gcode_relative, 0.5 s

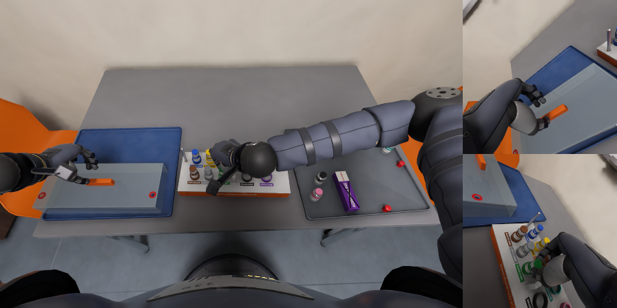R 418 23 820, 5 1 -100, 78 62 5, 6, tips 17 32 124, 16 60 125, 7 45 63, -10 43 56, -22 42 50. L 386 379 865, 0 0 -100, -100 0 0, 26, tips 15 -26 124, 24 -67 125, 7 -67 126, -10 -40 66, -21 -39 60. Base. Head -1 58. Camera 119 0 1376, 53 -1 -85, -1 -100 0

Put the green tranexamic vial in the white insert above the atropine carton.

T1 G91 G1 X0.0 Y0.0 Z0.0 A0.0 B0.0 C0.0 S7.4
T1 M100 (thumb) -1.2 -11.7 2.9
T1 M100 (index) -1.6 12.0 3.6
